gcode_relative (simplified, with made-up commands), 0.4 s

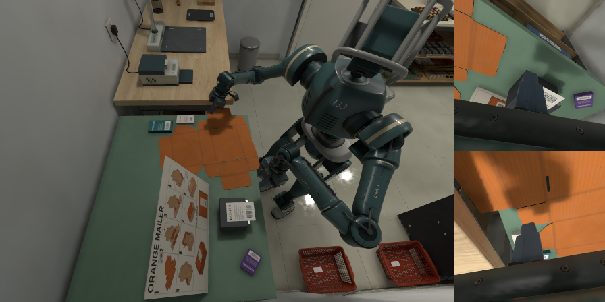R 429 -357 96, 33 -8 -94, 22 98 -1, 0. L 399 128 130, 24 1 -97, 0 100 1, 0. Base. Camera 716 360 901, -27 -48 -84, -91 42 5

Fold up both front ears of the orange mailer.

T1 G91 G1 X32.4 Y34.9 Z-0.1 A-0.1 B0.2 C4.1 S0.0
T2 G91 G1 X0.0 Y0.0 Z0.0 A0.0 B0.0 C0.0 S1.4
M100 (base) -8.3 -3.3 -4.0
